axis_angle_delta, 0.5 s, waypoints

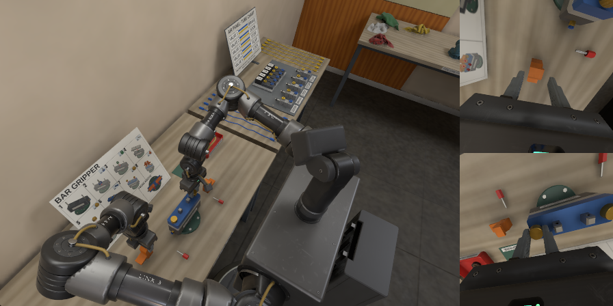R 450 -81 937, 0 0 -100, 3 100 0, 25. L 484 183 898, 0 0 -100, -100 -5 0, 49. Base. Camera 103 384 1886, 27 -59 -76, -86 -50 9

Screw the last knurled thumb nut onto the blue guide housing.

right position: 0.0 0.1 -0.1; rotation: 0.00 0.00 -1.00 68.7; gripper: 1.9
left position: 0.0 0.0 0.0
base: 0.0 0.0 0.0
